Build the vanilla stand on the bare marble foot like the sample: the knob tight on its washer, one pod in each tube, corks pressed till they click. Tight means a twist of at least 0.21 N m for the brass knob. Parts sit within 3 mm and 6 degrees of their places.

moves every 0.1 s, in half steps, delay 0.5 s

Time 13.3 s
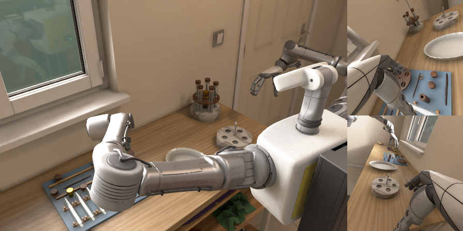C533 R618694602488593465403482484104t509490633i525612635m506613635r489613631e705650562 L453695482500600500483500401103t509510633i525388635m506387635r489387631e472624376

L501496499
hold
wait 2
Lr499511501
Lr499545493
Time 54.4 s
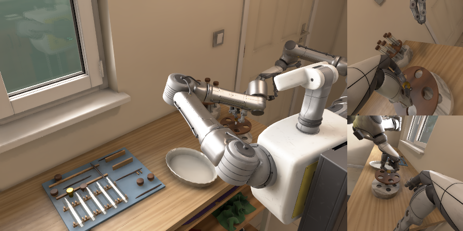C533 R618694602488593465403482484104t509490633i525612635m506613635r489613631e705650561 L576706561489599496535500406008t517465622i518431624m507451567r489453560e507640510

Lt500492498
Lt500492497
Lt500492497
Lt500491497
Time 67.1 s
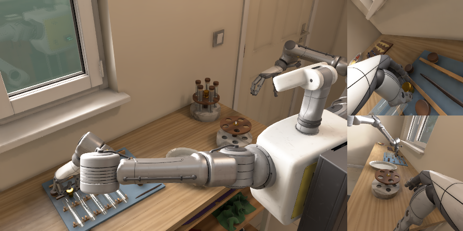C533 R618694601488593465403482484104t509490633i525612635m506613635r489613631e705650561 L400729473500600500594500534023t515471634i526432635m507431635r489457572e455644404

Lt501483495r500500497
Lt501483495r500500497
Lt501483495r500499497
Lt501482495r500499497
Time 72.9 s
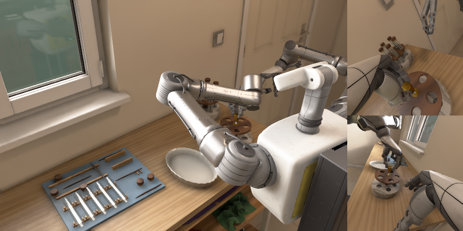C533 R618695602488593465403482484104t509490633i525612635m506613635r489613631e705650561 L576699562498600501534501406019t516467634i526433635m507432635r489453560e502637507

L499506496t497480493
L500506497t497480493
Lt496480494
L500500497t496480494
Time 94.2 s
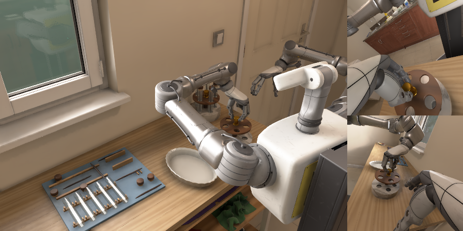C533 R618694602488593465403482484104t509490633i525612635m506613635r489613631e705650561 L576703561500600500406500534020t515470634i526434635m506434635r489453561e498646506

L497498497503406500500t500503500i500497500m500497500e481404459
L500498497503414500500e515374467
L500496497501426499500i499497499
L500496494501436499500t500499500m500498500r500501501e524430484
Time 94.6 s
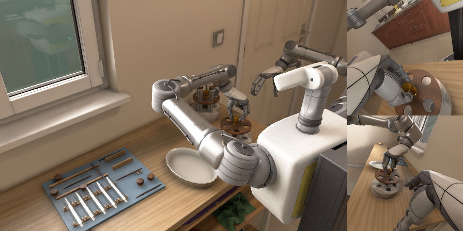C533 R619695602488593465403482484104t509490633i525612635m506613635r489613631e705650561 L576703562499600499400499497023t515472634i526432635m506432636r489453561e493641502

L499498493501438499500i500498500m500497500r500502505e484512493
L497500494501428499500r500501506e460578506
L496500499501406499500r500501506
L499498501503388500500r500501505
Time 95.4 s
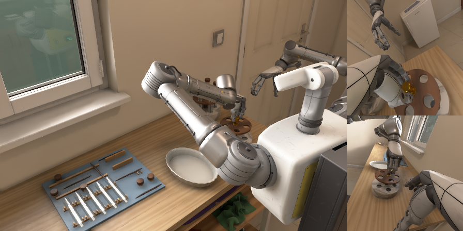C533 R618694602488593465403482484104t509490633i525612635m506613635r489613631e705650561 L575703562500600499453499412030t515473634i526427635m506426636r489455567e490626495

L496498496497376503500e621474546
L499498496499380504500t500499500
L500498494499388504500e608482528
L500498494497406503500e593478516
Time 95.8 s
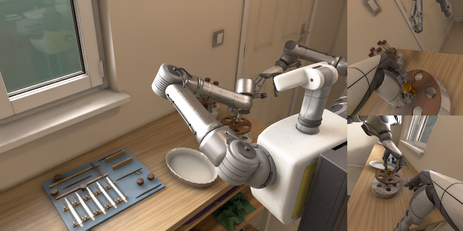C533 R619695602488593465403482484104t509490633i525612635m506613635r489613631e705650561 L575703562502600500546499411030t515473634i526427635m506426636r489457571e504626505

L500496494497430503500e578472507
L499496493499454501500e558476501
L500498494499478501500
L499498496
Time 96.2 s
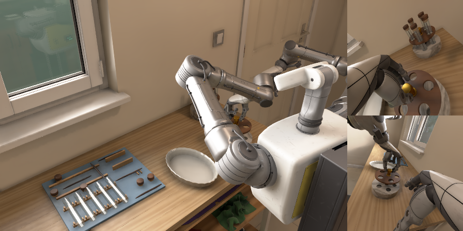C533 R619695602488593465403482484104t509490633i525612635m506613635r489613631e705650561 L575703562501600501593499464030t515473635i526427635m506426636r489457571e525623512

hold
hold
L501498496t500499500i500502501m500504500
Li500504501m500505500
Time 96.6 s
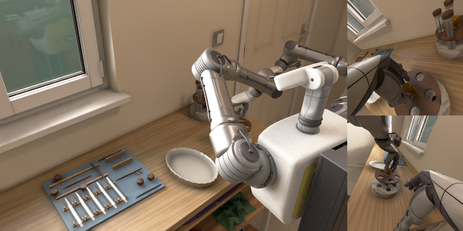C533 R619695602488593465403482484104t509490633i525612635m506613635r489613631e705650561 L575703562500600500600500500030t515473635i526427635m506426636r489457571e536617513

L501498496500502500500i500505500m500506500
L500498497500506500500i500507500m500506500
L500498497500516500500i500507500m500506500
L500498497501534499500i500507500m500501500
L500500497501566499500t501495499i499503499m500502499
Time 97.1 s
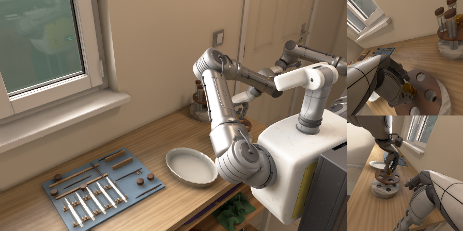C533 R618695602488593465403482484104t509490633i525612635m506613635r489613631e705650561 L575703562500600500600500500028t515472635i526428636m506428636r489457571e536617513

L500500497501594499500t501489497i498505497m500505497r500500498e439486482
L500498497500610500500t501484496i498507497m500508497r500500497
L500498497500614500500t501485496i499508497m500508497r500500497
L500498497501616499500t501486496r500500497e395510464
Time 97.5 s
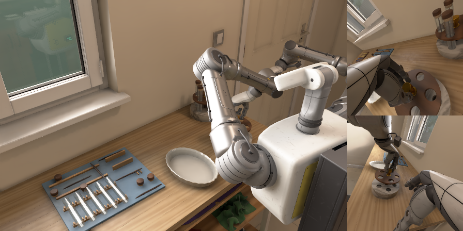C533 R618695602488593465403482484104t509490633i525612635m506613635r489613631e705650561 L575703562500600500599500488022t515472635i526434637m506434636r489457571e534617512

L500498497500616497500t501486496r500500497
L501498496500616497500t501486497r500500497e395524455
L501498496500616497500t501486497r500499497
L500498494500616497500t501486497r500499497e429510458
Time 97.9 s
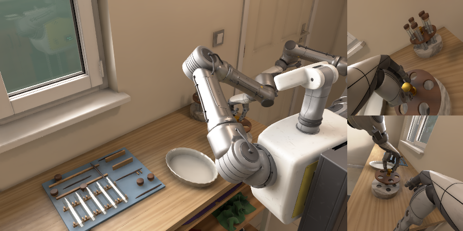C533 R619695602488593465403482484104t509490633i525612635m506613635r489613631e705650561 L575703562499600499567500425019t515470634i526435636m506434636r489457568e519614507

L500500494500612497500t501486496r500499497
L500498494500590497500t501486496r500499497
L499498496500564497500t500487496e527450490
L499498496500548497500t500487496r500499499
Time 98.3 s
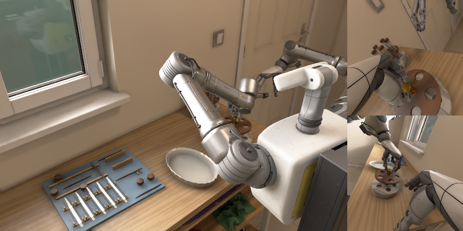C533 R618695602488593465403482484104t509490633i525612635m506613635r489613631e705650561 L576703562499600499491499400019t515470634i526435636m506434636r489456565e500618499

L497498497501544499500t500486496r500499499e535466504
L499498499503544500500t500486497e487534513
L500498497500556500500t500486497e437622522
L499498496499572501500t500485496i498507498m500507497e427682532
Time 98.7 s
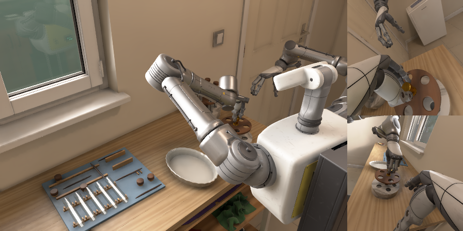C533 R618695602488593465403482484104t509490633i525612635m506613635r489613631e705650561 L576703562499600499436499423019t515469634i526434636m506434636r489455561e497612494

L497498497499584499500t501485496m500506497
L499498496499590499500t500485496
L499498496499590499500t500486496
L499498496497572500500t500486496
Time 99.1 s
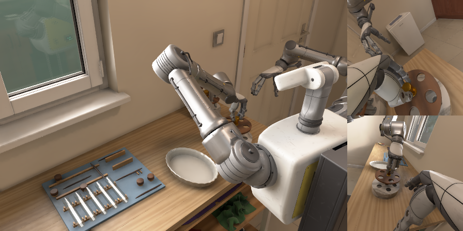C533 R619694601488593465403482484104t509490633i525612635m506613635r489613631e705650561 L576703562499600501415500448019t515470634i526435635m506434636r489454560e495616495

L499498496499550501500t500486496m500508497
L499498496499526501500t500486496
Lt500486496
L499496496500502500500t500486497
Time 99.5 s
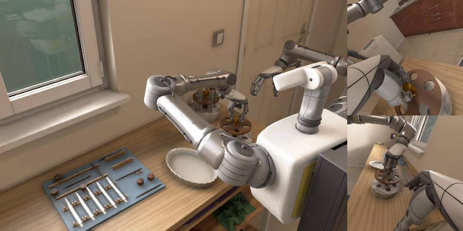C533 R619695602488593465403482484104t509490633i525612635m506613635r489613631e705650561 L576703561500600501401500512019t515470634i526434636m507434635r489454560e493643503

Lt500486496
Lt500486497
L499498499t500490498i499505499m500505498
L499498499500494500500t500497499i500501499m500502499
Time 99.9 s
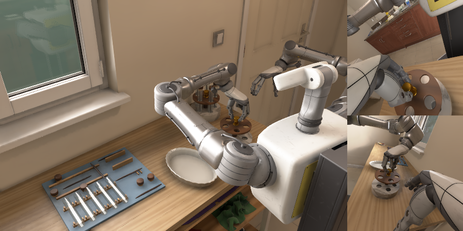C533 R618695602488593465403482484104t509490633i525612635m506613635r489613631e705650561 L576703561500600500406501534019t515470634i526435636m507434635r489454560e498647506

L497498497500482500500t500501500i500499500m500499500
L497498497501456501500e472474478
L499498499501430501500t500501500
L497498500500412500500t500501500i500499500m500500499
L499498499500404500500t499504500i499497500m500497500e481398459
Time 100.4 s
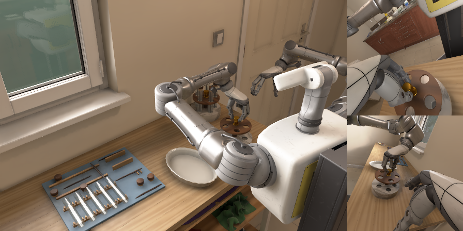C533 R618694602488593465403482484104t509490633i525612635m506613635r489613631e705650561 L576703561500600500406500534020t515470634i526434636m507434636r489454560e498647506

L499498499501412499500i499494499m500493499r500501504e508376466
L500496497503426497500t500502500i499493499r500501506
L500498494501436499500t500499500i500496499m500497500r500501506e537408483
L499498493500438500500t500498500i500499500r500501506
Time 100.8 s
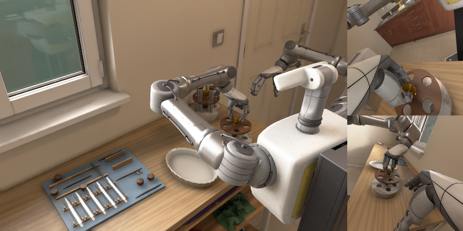C533 R618694602488593465403482484104t509490633i525612635m506613635r489613631e705650561 L576703562499600500400499491024t515472634i526432636m507432636r489454560e491639500

L500500492500428500500t500498500i500501500m500501500r500501505
L499500496501414499500r500501504
L497498500504400499500i500501500e507542527
L500498500503392500500
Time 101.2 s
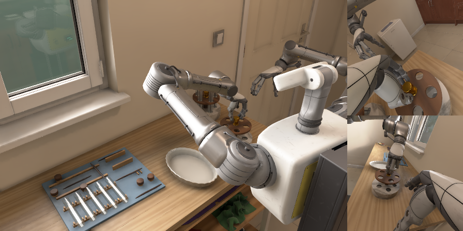C533 R619695602488593465403482484104t509490633i525612635m506613635r489613631e705650561 L576703562500600500417499444033t514475634i525425635m507425635r489455565e495616494

L504498499501386501500e575494549
L503498497500384500500
L500496497500384503500e606480549
L497498497500382503500
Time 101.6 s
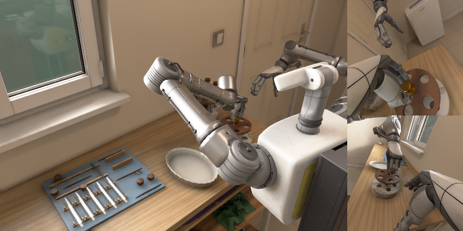C533 R618694602488593465403482484104t509490633i525612635m506613635r489613631e705650561 L575703562500600499458499409030t515473634i525426635m507426635r489456571e493621496

L499498496499386504500e609494540
L500500494497394503500t500499500
L501498496499412501500
L500498494499434501500t500498500
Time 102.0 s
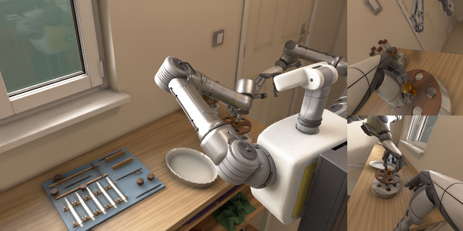C533 R619695602488593465403482484104t509490633i525612635m506613635r489613631e705650561 L575703562502600500536499407030t515473634i525426635m507426635r489456571e509619505

L500498494499460501500
L500500494499482501500
hold
hold
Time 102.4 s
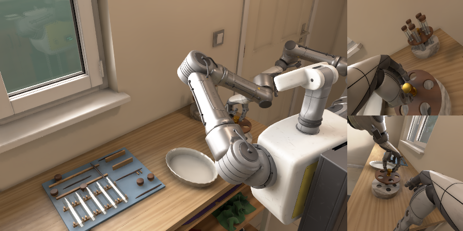C533 R619695602488593465403482484104t509490633i525612635m506613635r489613631e705650561 L575703562501600501594499465030t515473634i525426635m507426635r489456571e527619512

hold
Li500503500m500503500
L500498497500502500500i500504500m500505500
Li500505500
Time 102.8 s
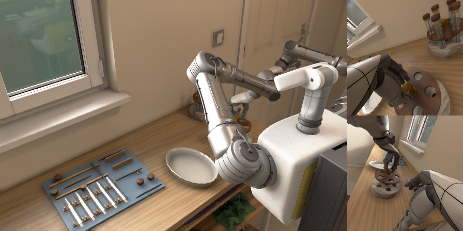C533 R618694602488593465403482484104t509490633i525612635m506613635r489613631e705650561 L575703562500600500598500483029t515472634i525426635m507426635r489456571e531620513

L500498497500504500500i500505500m500505500
L499498496500516500500i500505500m500505500
L499498496500532500500i500505500m500505500
L500498497500562500500t500497499i500501499m500501499e462490488
L501498499500588500500t501490498i500502499m500502499r500500499
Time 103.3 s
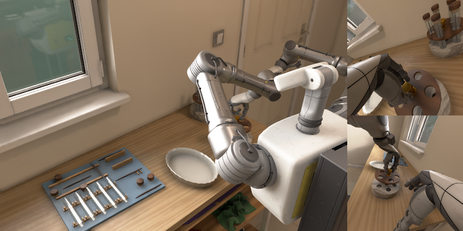C533 R619695602488593465403482484104t509490633i525612635m506613635r489613631e705650561 L575703562500600500598500482025t515472634i525430635m507430635r489456571e531620513

L501498496501604499500t501485496i499505498m500504497r500500497
L500500497500608497500t501485496i499506498m499506497e405506465
L500498497500610497500t501486496i499507498m499508497r500500497
L500498497501610499500t501486497r500500497e401520458
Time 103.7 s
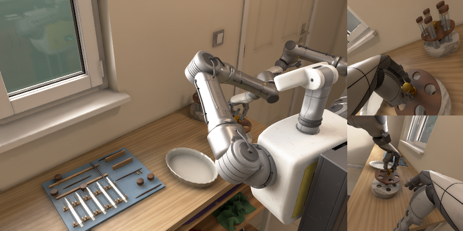C533 R618694602488593465403482484104t509490633i525612635m506613635r489613631e705650561 L575703562499600500588500452022t515472634i526434635m507433635r489456571e527619511

L500498497501610499500t501487497m500507498r500500497
L499498496500610497500t501486496r500500497e422518457
L499500496500610497500t501486496r500499497
L499500496500606497500t501487496r500499497
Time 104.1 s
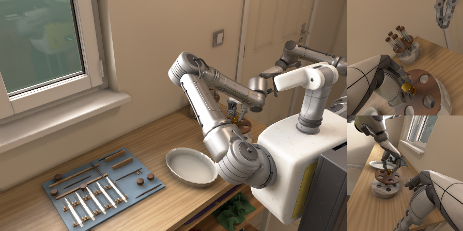C533 R618694602488593465403482484104t509490633i525612635m506613635r489613631e705650561 L576703562499600499530500405019t515469634i526434635m506433635r489456567e509619505

L499500496500586497500t500487497r500499497e518444484
L500498497500564497500t500487497m500508497r500499498
L499498499499550499500t500487497e541454504
L499498499500548500500t500487497r500498499e497526511
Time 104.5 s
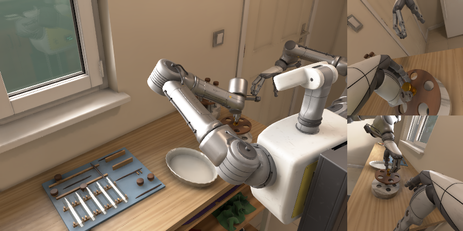C533 R618695602488593465403482484104t509490633i525612635m506613635r489613631e705650561 L576703562499600500463499407019t515469634i526434635m506433635r489456564e494621496

L501500499500560500500t500486496m500507497e451614522
L499500499500576500500t500486496e441674532
L497498497499588499500t500485496m500506498
L499498496499592499500t500486496
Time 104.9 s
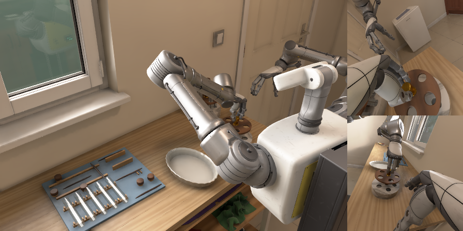C533 R619695602488593465403482484104t509490633i525612635m506613635r489613631e705650561 L576703562500600500422500437019t515469634i526434635m506433635r489455561e498610494

L500498497499588499500t500487497i498507498m500507497
L500498497497568500500t500487497
L500498497499546501500t500486496
L500498497499522501500t500486496
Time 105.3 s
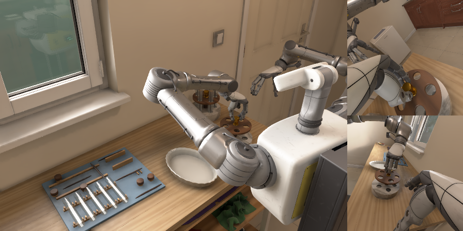C533 R618694602489593465403482484104t509490633i525612635m506613635r489613631e705650561 L576703562500600501402500483019t515469634i526434635m507433635r489453560e490636499

Lt500486496
Lt500486496
Lt500486496
Lt500491498i499504499m500504499
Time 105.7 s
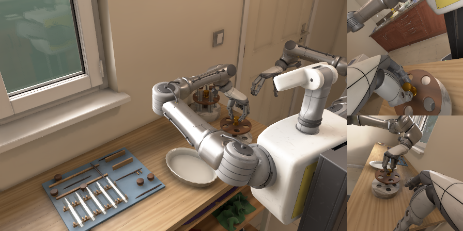C533 R618695602488593465403482484104t509490633i525612635m506613635r489613631e705650561 L576703561500600500405500531019t515470634i525434635m507434635r489453560e497647506

L499498499500494500500t500498500i500501500m500501500
L497498497500480500500t500501500i500499500m500499500e487488490
L499498499501454501500
L499498499501428501500t500501500i500499500m500499500
L496500499501412501500t500501500i500499500m500499500e460436458
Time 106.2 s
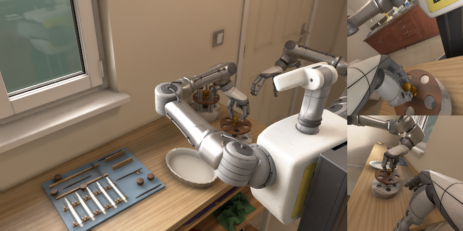C533 R618694602488593465403482484104t509490633i525612635m506613635r489613631e705650561 L576703561500600500406500534020t515470634i525434635m507433635r489453560e498648507

L497498497501404499500t500503500i500497500m500497500e481396459
L499498499501412499500i499497499m500497499
L500496497501424499500t500501499
L500498494501432499500t500499500i500499500m500499500e508454486
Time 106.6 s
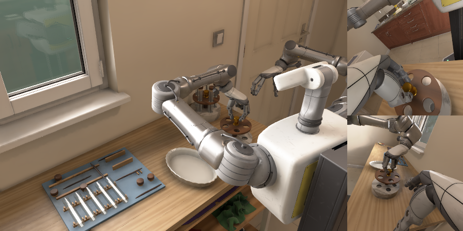C533 R619695602488593465403482484104t509490633i525612635m506613635r489613631e705650561 L576703562499600500400499505023t515472634i526432636m507432635r489453560e493642502

L500498494501430499500i500498500m500498500r500502505
L497502494501418499500r500503507
L499500499503408500500t500499500m500498500r500503507
L501498499503396500500r500501506
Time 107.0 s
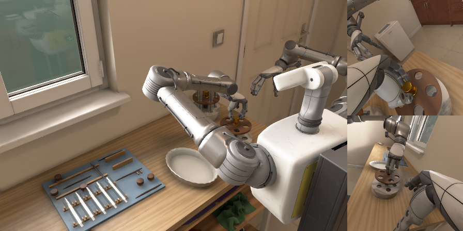C533 R619694602488593465403482484104t509490633i525612635m506613635r489613631e705650561 L575703562499600499415499447029t515474634i525429635m507429635r489453560e492621495

L503496500503388500500
L503498497501384501500r500500503e581492552
L500498497500382503500
L497498497500384503500e608482550
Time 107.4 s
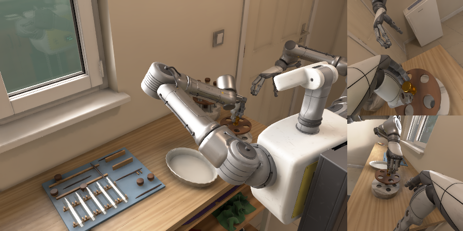C533 R618694602488593465403482484104t509490633i525612635m506613635r489613631e705650561 L575703562500600499465499406029t515473634i525427635m507427635r489456567e491625496

L499498496500384503500
L499498496499390501500
L500500494497400503500e592494529
L500500494497422503500e579480516
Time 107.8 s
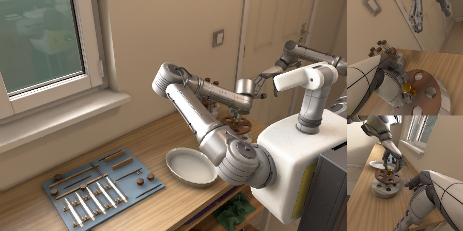C533 R619695602488593465403482484104t509490633i525612635m506613635r489613631e705650561 L575703562501600500535500406029t515473634i525427635m507426635r489456571e504625505

L500498494497444503500e569468507
L500496494499468501500
hold
hold
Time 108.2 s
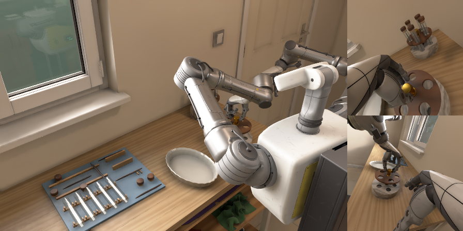C533 R618695602488593465403482484104t509490633i525612635m506613635r489613631e705650561 L575703562501600501590499457030t515473634i525427635m507426635r489456571e522624512

hold
Lt500499500
L501500496500502500500i501503501m500504501
hold
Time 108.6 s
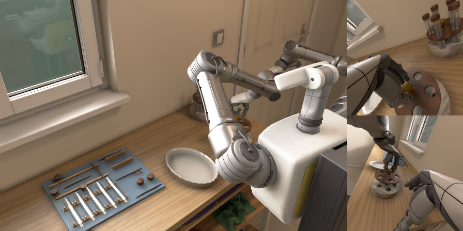C533 R619694602488593465403482484104t509490633i525612635m506613635r489613631e705650561 L575703562500600500599500483029t515473634i525427635m507426635r489456571e531620513

L499498496500504500500i500504500m500505500
L499498496500516500500i500506500m500506500
L500498497500532500500i500506500m500506500e484494493
L499498499500562500500i500505500m500501500
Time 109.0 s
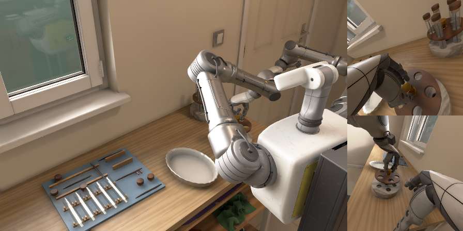C533 R619695602488593465403482484104t509490633i525612635m506613635r489613631e705650561 L575703562500600500598500482027t515472634i526428636m507428635r489456571e531620513

L500498497501588499500t500496499i499502499m500502499
L500498497501604499500t501490498i499503498m500504497r500500498e415498472
L501500496501608499500t501485497i499506498m499507497r500500497
L501498496501610499500t501486497i499507498r500500497e402514463
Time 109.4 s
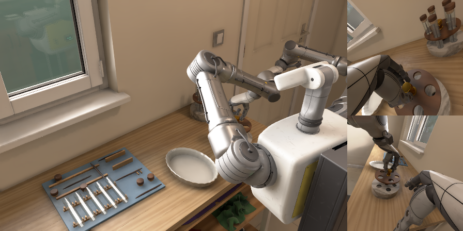C533 R618695602488593465403482484104t509490633i525612635m506613635r489613631e705650561 L575703562500600500596500471022t515472634i526433636m507433636r489456571e529619512

L500498497500610497500t501486497i499508498m500508498r500500497
L500498497499610499500t501487496m500508497r500500497e408522457
L500498497500610497500t500487497r500500497
L500500494500610497500t500487497r500500497e446500461
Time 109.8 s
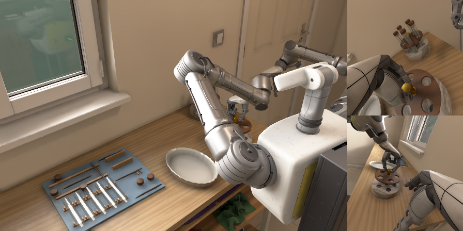C533 R618694602488593465403482484104t509490633i525612635m506613635r489613631e705650561 L575703562499600500556500417020t515470634i526434635m507434635r489456570e514618507

L500500494500606497500t500487497r500499497
L500500494500586497500t500487496r500499497e518446484
L499500496500562497500t500488497r500499497e549428495
L499498499500548497500t500488496r500499498e548446502
